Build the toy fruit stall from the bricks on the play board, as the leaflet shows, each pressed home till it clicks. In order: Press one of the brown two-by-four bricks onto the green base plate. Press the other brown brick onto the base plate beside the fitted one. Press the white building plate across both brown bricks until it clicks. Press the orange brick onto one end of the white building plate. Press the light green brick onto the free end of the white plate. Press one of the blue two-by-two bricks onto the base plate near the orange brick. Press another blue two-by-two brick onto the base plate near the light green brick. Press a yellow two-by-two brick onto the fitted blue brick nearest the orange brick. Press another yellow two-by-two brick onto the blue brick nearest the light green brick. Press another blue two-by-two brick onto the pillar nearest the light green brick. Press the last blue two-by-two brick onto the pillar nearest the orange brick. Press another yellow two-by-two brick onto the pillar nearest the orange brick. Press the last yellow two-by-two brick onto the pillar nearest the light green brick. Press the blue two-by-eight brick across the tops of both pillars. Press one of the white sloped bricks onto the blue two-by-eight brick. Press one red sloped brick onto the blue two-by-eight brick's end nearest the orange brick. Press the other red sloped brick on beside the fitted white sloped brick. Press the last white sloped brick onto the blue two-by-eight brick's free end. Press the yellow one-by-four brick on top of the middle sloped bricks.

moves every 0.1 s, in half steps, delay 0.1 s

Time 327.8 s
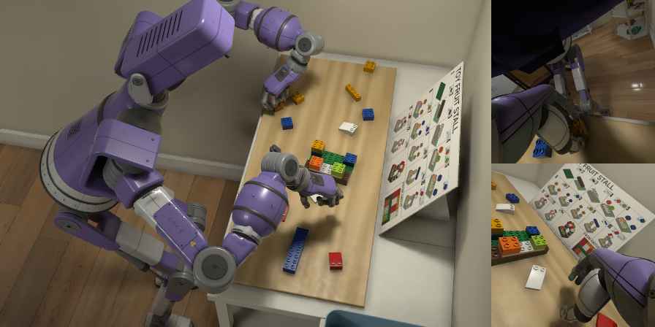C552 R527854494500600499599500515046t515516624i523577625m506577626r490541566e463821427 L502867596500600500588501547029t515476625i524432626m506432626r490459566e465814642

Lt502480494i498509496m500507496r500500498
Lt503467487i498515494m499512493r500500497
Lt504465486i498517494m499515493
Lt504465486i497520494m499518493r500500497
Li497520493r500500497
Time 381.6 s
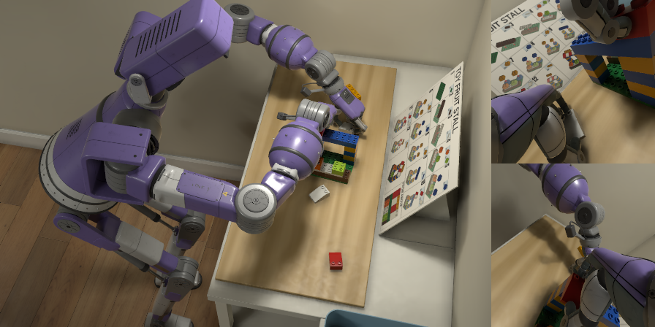C552 R530847547502600504537496593028t516517607i517574608m506546564r489543557e487807458 L555872570505600496421506561027t515481607i517424608m506454563r490457556e475819633

R500534500483500509500
R498534498488500501500
R498536496500500494500
R498534496504500506500
R500534496505500518500
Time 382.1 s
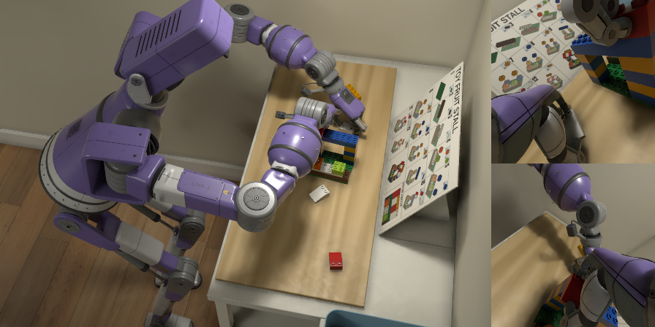C552 R530847547504600501537498593028t516517607i517574607m506545563r489543557e488806459 L555872570505600497421506561027t515481607i517424608m506454563r490457556e475819633

R500534498501500512500 Lt501487495i501510498
R500532498496500500500
R500524498
R500514498496500502500
R500508500
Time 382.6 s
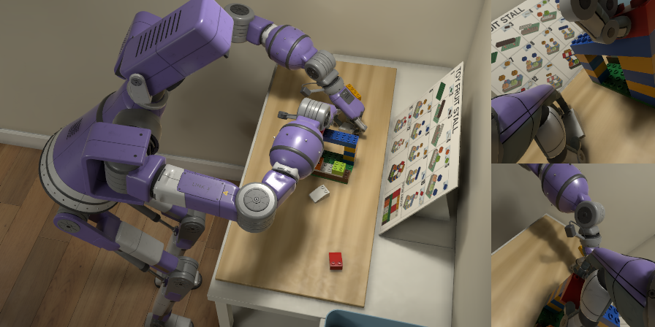C552 R530847548500600502537498593028t516517608i517574607m506545563r489543557e488807459 L555872571505600496421506561027t516481607i516423608m506454563r490457556e475819633

R500504500
hold
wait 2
R502502500t501507498i501494498
R502498500t500499500i500499500e500490498
R502494500i500501500
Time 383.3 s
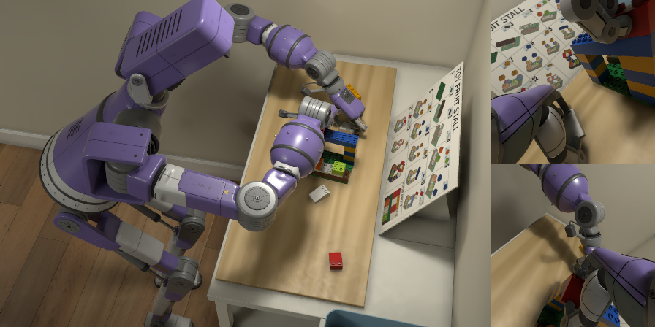C552 R530847547499600501537500593027t516517608i517574607m506545563r489543557e488807459 L555872571505600496421506561027t516481607i516423608m506454563r490457556e475819633

R500490500t499498500i500502500
R500478500t500498501i500503500
R502462496500506500500t499497502i499503500 L500504500
R503444484500532500500t499495506i499508507m500499504r500499503 L500494500
R504442466500560498500m500499507r500499505 L500480500
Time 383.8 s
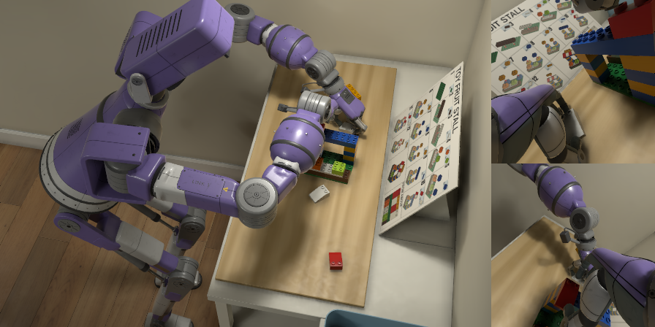C552 R530840547499600501542500591032t516514609i516577608m506545563r489543557e488803459 L555872571505600497421506561027t516480607i516423608m506454563r490457556e475819633

R504470438502572498500i499505506m500498507r501499505 L500460498
R504506414502576500500m500500506r501499505 L498446494500494500500
R508526403502576500500m500500505r501499505e472500440 L493440490500470500500
R508534407502574498500r500499504e475504452 L491438485500446502500
R506536405500576498500 L489436479500434502500
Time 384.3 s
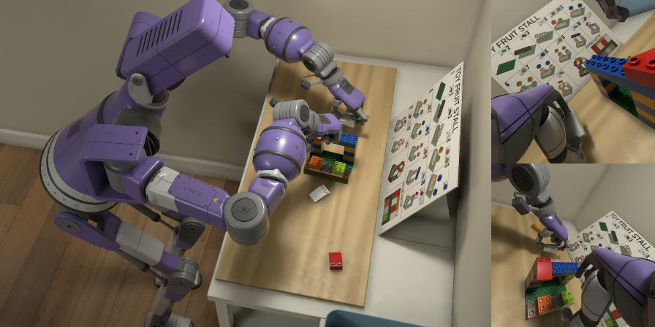C552 R531837526502600502590498543038t515510614i515584615m506543573r490541565e483797445 L554859569505600497412506547026t516480607i516423608m506454563r490457556e475815634

R506536407500574500500 L486438475502430500500
R508538405500576500500 L484440473502428500500
R508540403498578500500e489514485 L482442469500428500500
R508538405498576500500e491514489 L480446465500430500500
R508536407498574498500e493518492 L477450461500432502500e559478420
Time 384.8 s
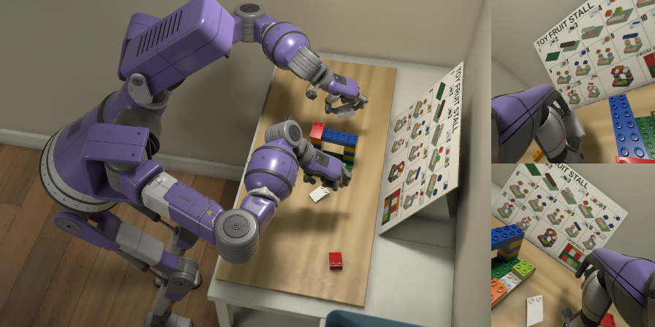C552 R533847500504600500596496473038t515510614i515584615m506543574r490540566e477801437 L549843562506600500402506483026t516480607i516423608m506454563r490457556e485812625

R506536411498572500500e496520496 L475462456502434502500e555464416
R506536413498572500500e498520500 L473474450502436502500e549434419
R506536409498572500500e498520500 L468492446500434502500e541396417
R506538407498574500500e500514502 L468510446500432504500e530390410
R507534417498576500500e511492513 L475522460500428502500e522416408
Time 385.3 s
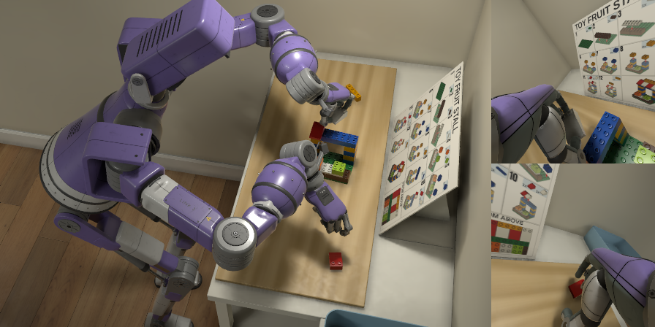C552 R534857475503600497556496417038t515510614i515584615m506543574r490540566e475807435 L541836549504600503431505428026t516480607i516423608m506454563r490457556e498798604

R506530433496572500500e517472519 L482530473500432500500e513454419
R505526452496562500500e522470527 L491530485500454500500e507480447
R504522468498550500500e520478527 L495526492e503496478
R503512484500530498500e515488521 L498516498e502500494
R500504496500512500500
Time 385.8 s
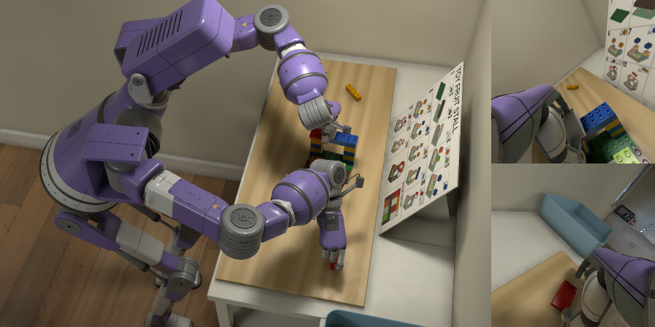C552 R535864460500600494501494400038t515510614i515584615m506543574r490540566e479802440 L538843544502600505465505406026t516480607i516423608m506454563r490457556e501785586

hold
hold
R502510500 L496506498500496504500
R502520498 L492510497501494508500e501496490
R500526498 L494514496e499492490
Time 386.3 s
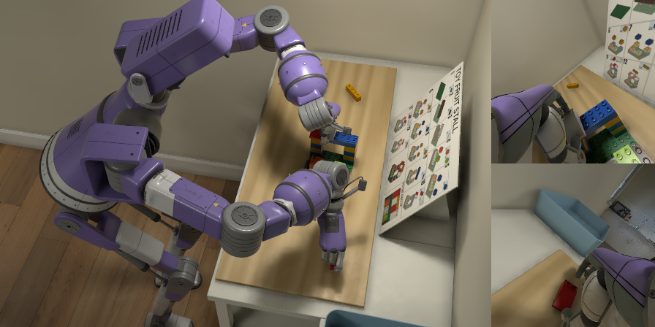C552 R535866459500600494499494400038t515510614i515584615m506543574r490540566e480802441 L537844544500600505466504406026t516480607i516423608m506454563r490457556e501786586

R500526500 L498512498e500492496
R500522502
R500516500500498500500 L500506500
R500508500
hold
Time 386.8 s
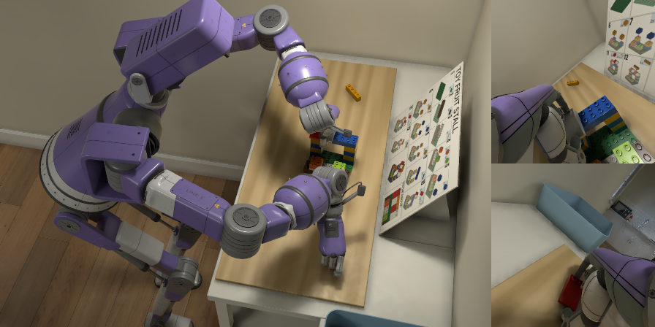C552 R535871459500600494499494400038t515510614i515584615m506543574r490540566e480804442 L536846544498600505467504406026t516480607i516423608m506454563r490457556e501784584

R500506498
hold
R500508498t501502497i500497496 L502506500
R500512498t501508493i501492493 L502512500
R500514498t502512493i502488493 L500520500t500489496i502512496e502500498
R502510500t502511495i502489496 L500528500e502498494
R502508500t500498502i501494499e502502504 L500530500e500500494
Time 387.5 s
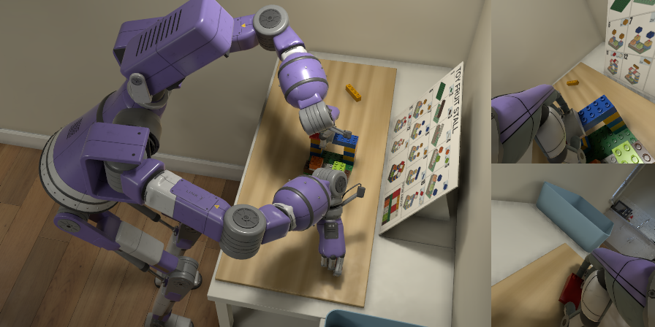C552 R535872459500600494499494400027t516517608i516575609m506543574r490540566e480805442 L536847543499600505467505406026t516480606i516423608m506454563r490457556e501784584

Rt500507498i500498498r500500499e500502498 L500532500e502506496
R502508500t501512497i501494497m500500497r500500497 L500530500e502512500
Rt501516495i501491496m500500497 L500522500e500502500
Rm500500497r500500497 L500512500498500502500e498494502
Rm500500497r500500497 L500508500e498492500
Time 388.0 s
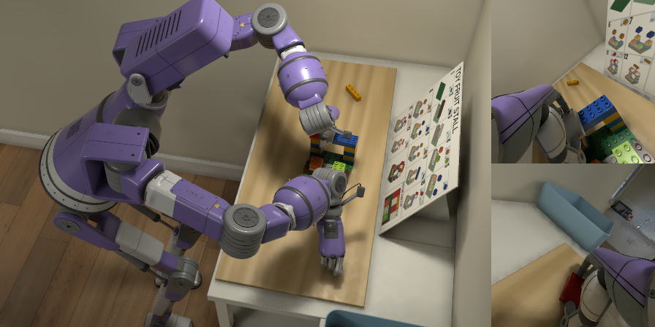C552 R535872460500600494499494400027t516518607i516575608m506544571r490540563e480805442 L536847544499600505467505406027t516480606i517423608m506454563r490457556e501781583

Rm500500497 L500506502e498488498
Rm500500497r500500497
Rm500500497r500501497
hold
Rm500500497r500501497
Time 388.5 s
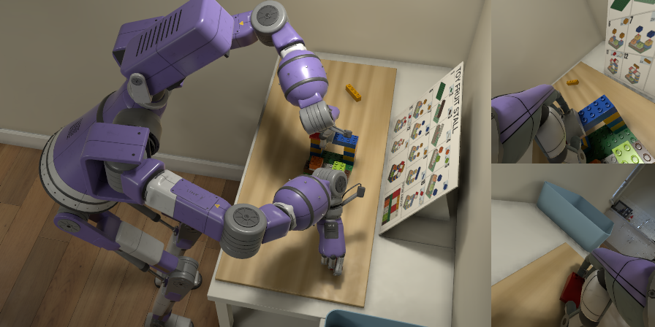C552 R535872460500600494499494400027t515518607i516575608m506545567r490541559e480805442 L536847544498600505467504406027t516480606i517423608m506454563r490457556e500779583

L502504500t501491498i501509498
L502502500t500497499i500503499
Rm500500498r500501499 L500498500t500501500i500499500e498488494
L500496500t499501500e495480492
L502492500t500502500i500498501e496482494
L502486500t499503502i499498503e496486500
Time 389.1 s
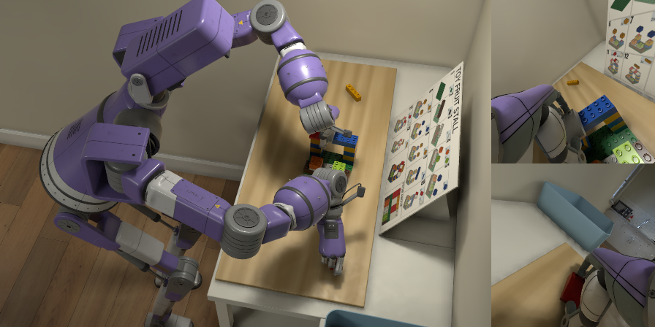C552 R535872460500600494499494400027t515518607i516575608m506545564r490542556e480805442 L536846544498600505467504406028t516481607i517422608m506454563r490457556e499777582

L500480500t499506506i499494507m500500502r500501502e498490500
L500472500i499496506m500501505r500501505e494480500
L502464498t500504504m500500506r500503507e490470499
L502466498t500503503m500500506r500502507e487464493
L502470500m500500505r500501505
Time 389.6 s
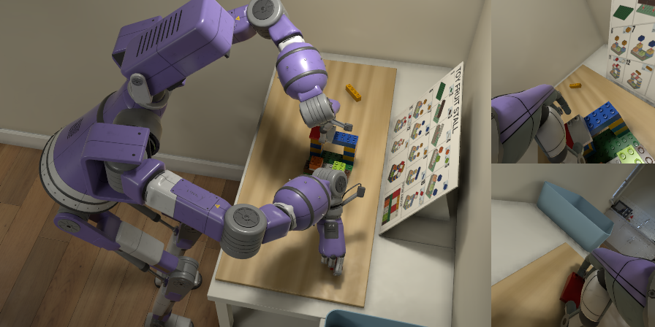C552 R535872460500600494499494400027t515518607i516575608m506545563r490543556e480805442 L536840544498600505467504406037t515488612i515416615m506455567r490458560e498771582

L500482500t500501501m500501504r500500503
Lm500501504
Lr500500501
hold
hold
hold
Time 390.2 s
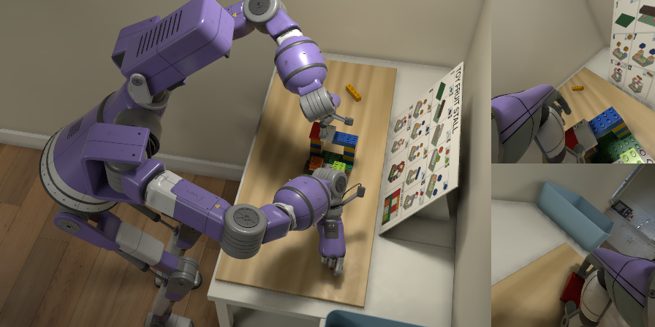C552 R535872460500600494499494400027t515518607i516575608m506545563r490543556e480805442 L536835544498600505467504406038t515489614i515417615m506456574r490460566e496767581

L502502498
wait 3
Lt500501501i500499501m500500501
Lt501505505i501494506m499500512
Lt503512509i504486510m499491532
Lt497518508i506481508m499463547
Lt499517504i506486503m501440538
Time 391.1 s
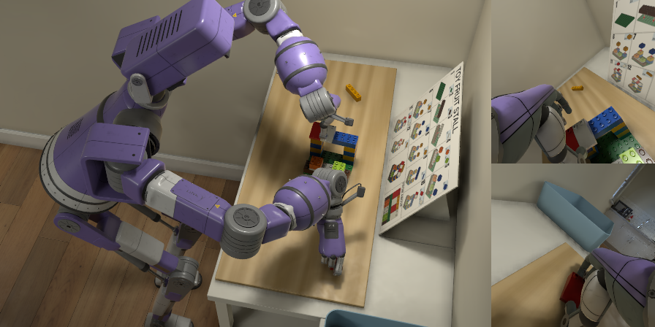C552 R535872460500600494499494400027t515518607i516575608m506545563r490543556e480805442 L537835544498600505467504406047t516495619i516409621m505456588r490460566e497768581

Li505494499m501453519
Li503498500m501469503
Lt500502500
hold
hold
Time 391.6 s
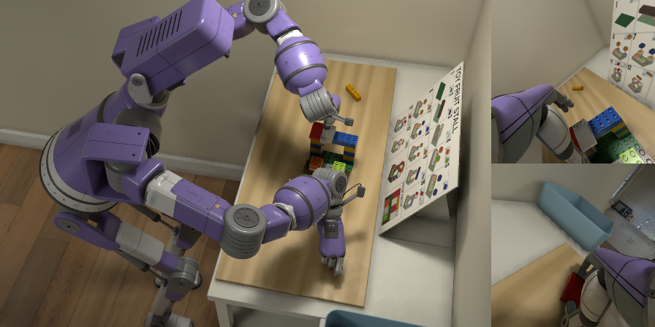C552 R535872460500600494499494400027t515518607i516575608m506545563r490543556e480805442 L537835544498600505467504406096t515512623i523395625m506396626r490460566e497768581

Lm500499500
R500496500 L505494508500504500500t500495501i500509501m500505499
R500482502 L509482521500510500500t500489501i500515501m500511499
R503464516500484500500 L517478543498518500500t500485501i500515501m500512500
R504448534500454500500 L527484570498524500500t500487500i500512500m500513500
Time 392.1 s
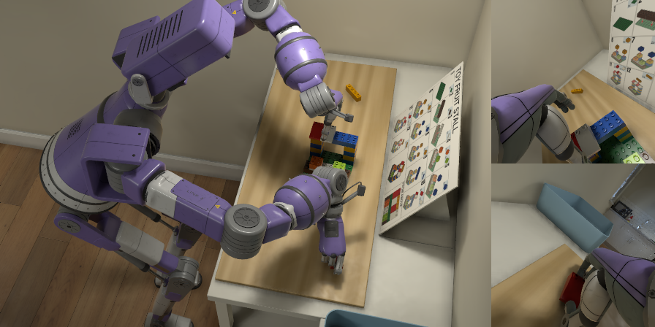C552 R536870460500600494501494400027t516518608i516575608m506545563r490543556e480804442 L538833547498600505462504407086t515505624i524406625m506402625r490460566e496766583

R505442550500434500500 L534494592498526500500t500488500i500512500m500513500e478492588
R506444560500428500500 L537502602498526498500t500487500i500512500m500512500e472496592
R506448566500426500500 L539514604498528498500t500486500i500512500m500512500e472522598
R507452568500428500500 L539530600498528500500t500489500i500505500m500511500e476546594
R509452570500428500500 L536544596498526500500t500497500i500505500m500505500e473544582
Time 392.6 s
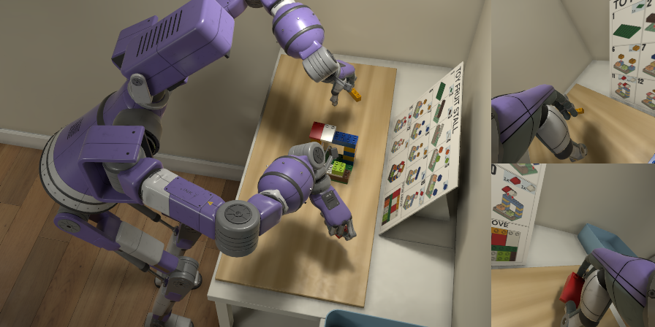C552 R537855475504600495561494421027t516518608i516575608m506545563r490543556e478795438 L548834573499600503440502420047t515484624i524424625m506420625r490460566e490767607

R509452570502428500500 L534556590498526498500t500498500i500502500m500504500
R507456570502428502500e491474493 L532566586498526498500m500501500e472556566
R509458574500428502500e494472496 L532570582498528500500t501489498i500505499m500506499r500500498
R509462578500426500500e498482502 L529572578498528500500t500499500i500501500m501500500r500500501
R509470580502428500500e502490504 L524562565498526498500t500491498i500505499m500505499r500500499
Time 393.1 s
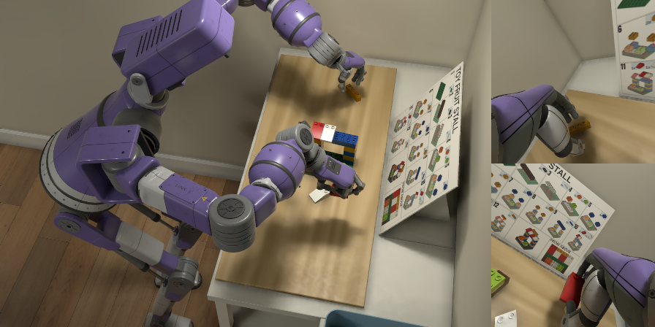C552 R540842496506600498597494478027t516518608i516575608m506545563r490543556e476787436 L558850597499600501421500438034t515477624i524429625m506428625r490460565e483780627

R509476580502428500500e507494512 L517550547500524498500t499504501i500498501m500498501r500500501
R511480581502428500500 L514538529500520498500
R512488583502426502500t502513495r500501500 L507530518498514500500t500505501
R512496583502428502500 L505512508m500499500
R512500585502428500500
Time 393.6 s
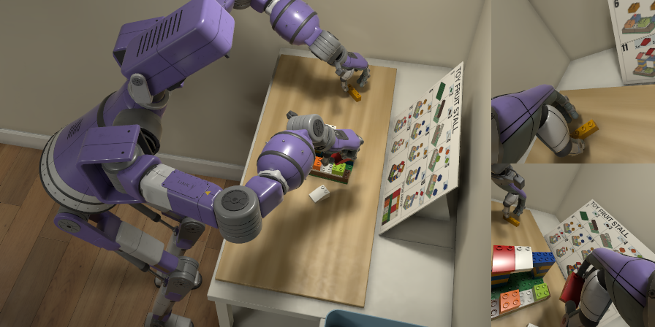C552 R543837519505600502588494546026t516519607i516576608m506545563r490543556e479786440 L562862606500600500411500454037t515479624i524427626m506427625r490460566e479787633

R512502585502428500500
R509512578500428500500
R508522564500426500500
R505528542502442500500
R501530522502472498500
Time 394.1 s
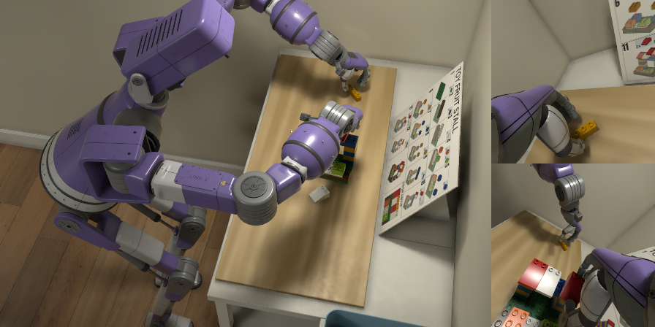C552 R546840539502600505541494591026t517519607i516576608m506545563r490544556e488795456 L562862607500600500411500454038t515480624i524427626m506426625r490460566e479788633

R501522508
R500510502
hold
hold
hold
R496504500496498500500e505490508 L502514500t500499500i500502499m500501500
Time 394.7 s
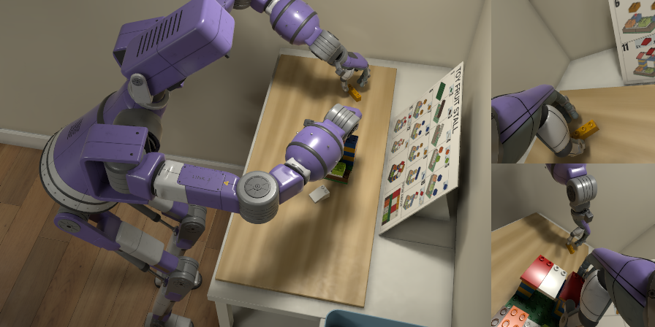C552 R546844541502600506534494594026t517519607i516576608m506545563r490544556e489799460 L562862606500600500411500454038t515480624i524427626m506426625r490460566e479788633

R494510502492496501500 L504526500t500492499i500505499m500503499r500500499
R496512502494496500500 L504528500t500498500i500503500m500502500r500500501
R498512500 L500522500t500496500i500502500m500502500r500501500
R500508500 L500510498t501487497i499507498m500507498r500500498
Lt500499500i500501500m500501500r499500500
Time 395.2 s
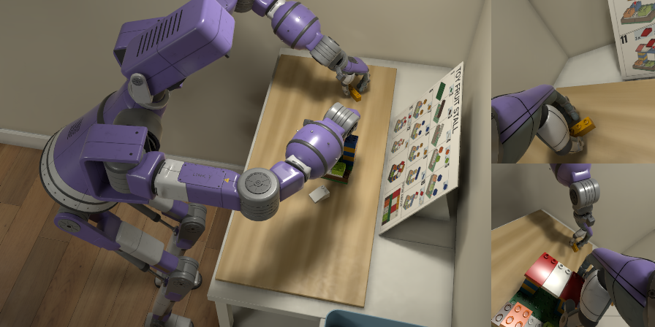C552 R545846541502600502532497595026t517519607i516576608m506545563r490544556e489798462 L562867606500600500411500454031t515476624i524431625m506429625r490460566e480790632

Lt501492498i500504499m500504499r500500499
Rt499512495i502489497 Lt499507502i501496502m500498502r500500502
R500506500 Lt500502501i500500501m500501501
R500514500 Lt499501502i500503501m500503501r500500501
R498522500 Lt500497501i500506500m500505500
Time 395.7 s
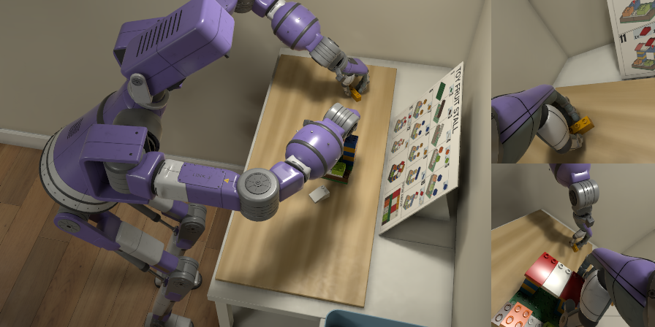C552 R545846541502600502532497595026t517519607i516576607m506545563r490544556e489798462 L562867606500600500411500454025t515472624i524432626m506432625r490460566e481790632

R498526500498500500500 Lt500496500i500506500m500505500
R498532498 Lt500494500i500506500m500505500
R498532498t500512497 Lt500494500i500506500m500505500
Li500507500m500505500
R498522500 Lt500498499i500503499m500501499
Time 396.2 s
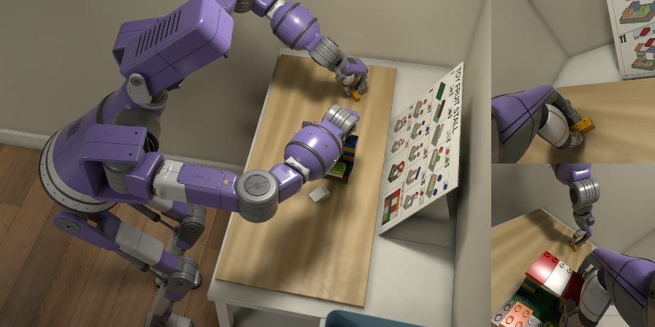C552 R545847541504600503532496595026t517519606i517577607m507545563r490544556e489799461 L562867606500600500411500454013t515468625i524440626m506439626r490460566e481790632

R500512500 Lt501487495i498507497m500505497r500500498
R500508500 Lt503476491i497512495m499509495r500500497
R500506500 Lt504470487i497515494m499512494
Lr500500497
Lr500500497
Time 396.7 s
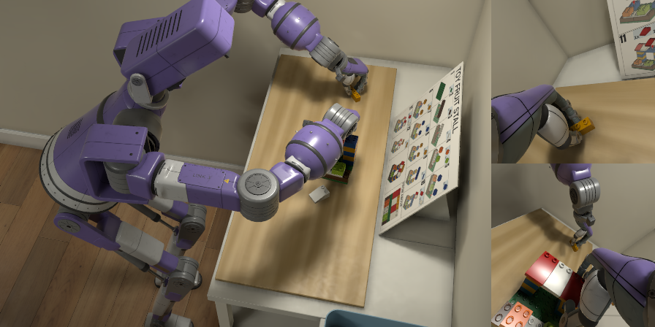C552 R545847541503600502532497595026t517519607i517576607m507545563r490544556e489799462 L562867606500600500411500454010t515466624i524442626m506440625r490460564e481790632

hold
Lr500500497
Rt501510498i501492498
R500502498t500503499i500497499 Li497516493r500499497
R500500498t500499500i500501500
R500496500t499498500i500501500
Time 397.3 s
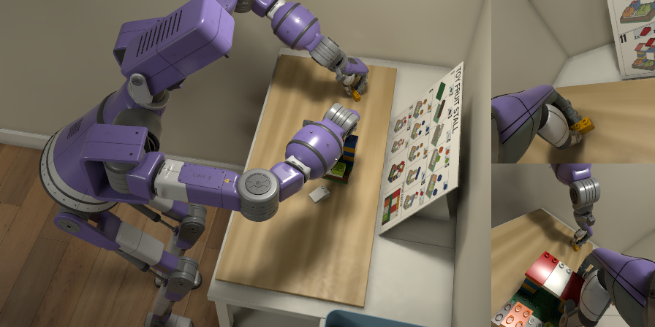C552 R545847541502600502532498595027t517519607i517577607m506545563r490544556e489799462 L562867606500600500411500454010t515466624i524442626m506440625r490459558e480790632

R500492500t499498501i500502501 Lr500499498
R500476500t499497502i499502502
R498458498500502500500t499494506i499505507m500500502r500499501
R493440486502516500500i499505507m500499506r500498505e492456474 Lr500499499
R486436469502530500500t499496504r500499505
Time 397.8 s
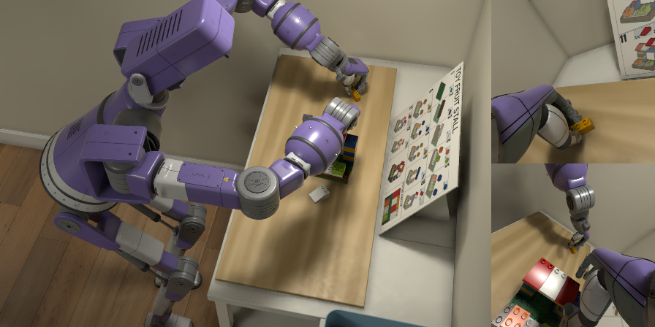C552 R544840541502600502534498594034t516514611i515582612m506545564r490543556e489796461 L562867606500600500411500454010t515466624i525442626m506440625r490458556e481790632

R472468442502538500500t499498502i500501501m500500506r500499505
R461512422502538500500m500500506r500499505
R459548421502536500500r500499504
R461568426504538502500r500499504e457514425
R466578438504538502500e462524440
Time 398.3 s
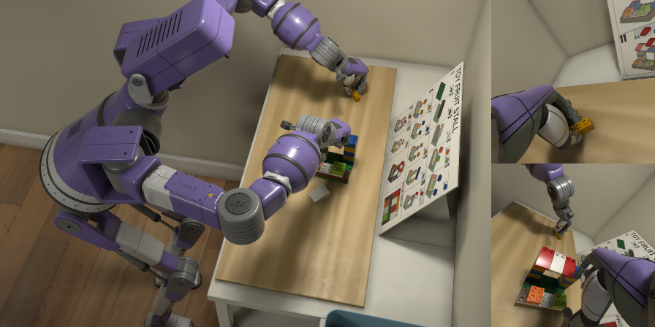C552 R536840523504600503564495577038t515511614i515584615m506544573r490541564e480789442 L562867606500600500411500454010t515466624i525442626m506440625r490457555e480790632

R470584446502538500500m500500501e469530456
R479580459500538500500e480540473 L500502500
R486570475502536500500e489546487
R493556486502522500500e496536496
R498538494500506500500
